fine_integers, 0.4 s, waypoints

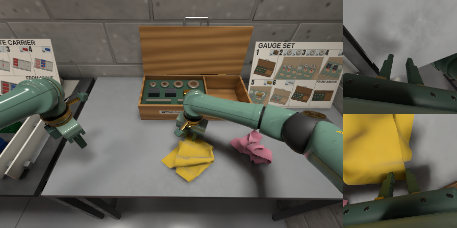R 495 -78 14, 1 0 -100, 42 91 0, 26. L 406 305 130, 0 0 -100, -65 -76 0, 30. Base. Head 0 50. Camera 125 0 603, 64 0 -77, 0 -100 0
49466,-7780,1359,6779,30616,17,2627,40599,30489,13033,29441,-10888,-66,3010,0,0,0,-17,8719

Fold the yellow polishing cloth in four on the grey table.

49488,-7901,1108,6983,30644,14,2026,40636,30460,13032,29443,-10887,-71,3010,-12,5,6,-20,8719
